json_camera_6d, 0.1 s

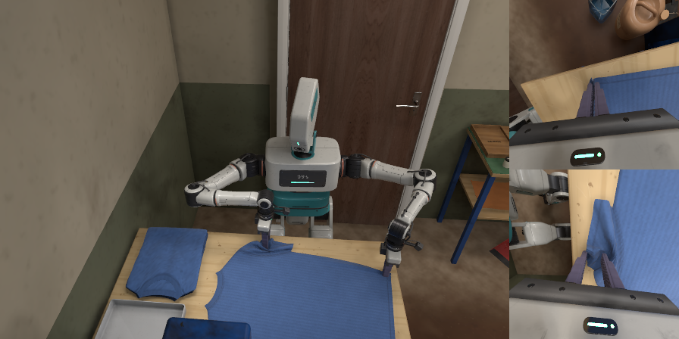R 51 319 1779, 3 78 63, -21 62 -76, 34. L 530 416 1640, 2 77 63, -20 62 -76, 4. Base. Camera 1387, -3 -77 -63
{"right": {"position": [0.051, 0.319, 1.779], "rotation": [0.978, 0.108, -0.179, -0.207, 0.620, -0.757], "gripper": 0.034}, "left": {"position": [0.530, 0.416, 1.640], "rotation": [0.979, 0.111, -0.169, -0.202, 0.624, -0.755], "gripper": 0.004}, "base": [0.000, 0.000, 0.000]}

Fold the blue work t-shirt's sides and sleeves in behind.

{"right": {"position": [0.051, 0.322, 1.779], "rotation": [0.978, 0.115, -0.174, -0.208, 0.622, -0.755], "gripper": 0.029}, "left": {"position": [0.530, 0.418, 1.641], "rotation": [0.979, 0.113, -0.171, -0.203, 0.626, -0.753], "gripper": 0.000}, "base": [0.000, 0.000, 0.000]}
